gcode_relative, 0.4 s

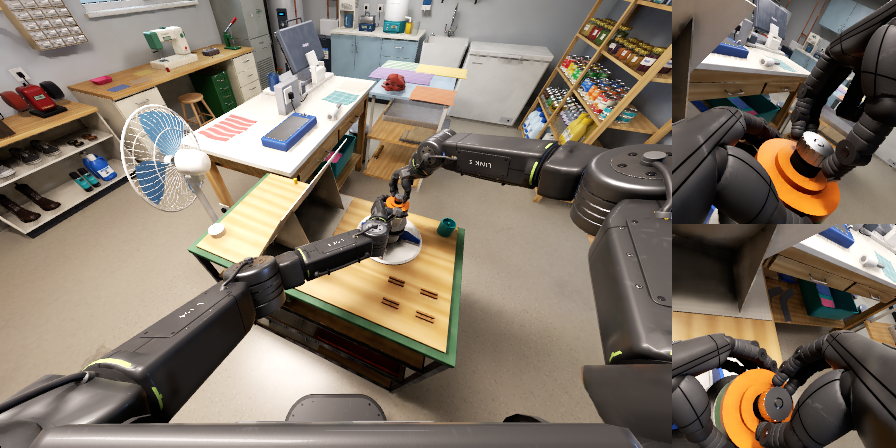R 643 -196 212, -16 -7 -98, 91 37 -17, 32, tips 13 17 104, 20 61 105, 5 62 106, -8 34 55, -18 33 50. L 642 -192 171, 47 -81 -36, -86 -50 0, 69, tips 13 2 105, 18 -79 105, 4 -81 105, -11 -78 102, -23 -76 91. Base. Head 0 49. Camera 134 -2 669, 66 0 -75, 0 -100 0

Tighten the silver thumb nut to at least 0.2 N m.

T1 G91 G1 X0.0 Y0.0 Z0.0 A0.0 B0.0 C0.0 S5.9
T1 M100 (thumb) 0.9 18.2 -3.9
T1 M100 (index) -0.8 -12.0 -1.7
T1 M100 (middle) -1.0 -13.8 -2.4
T1 M100 (ring) 0.0 0.0 -1.1
T1 M100 (little) -0.2 0.0 -1.0
T2 G91 G1 X0.0 Y0.0 Z0.0 A0.0 B0.0 C0.0 S69.0
